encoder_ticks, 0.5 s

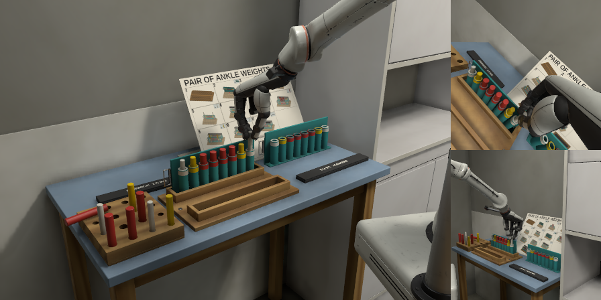R joints -29 8 116 16 21 -34, 552 325 946, 3 3 -100, 78 63 4, 0, tips 21 55 176, 33 76 178, 9 78 178, -14 61 79, -31 60 72. Torso joints 463. Base. Camera -548 593 1357, 91 -16 -38, -18 -98 -1
1721,2136,3370,2233,2290,1665,0,21,55,176,33,76,178,9,78,178,-14,61,79,-31,60,72,463,0,0,2048

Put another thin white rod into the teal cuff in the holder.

1720,2141,3376,2249,2276,1657,0,22,58,176,33,74,178,9,76,177,-14,62,79,-31,59,72,463,0,0,2048
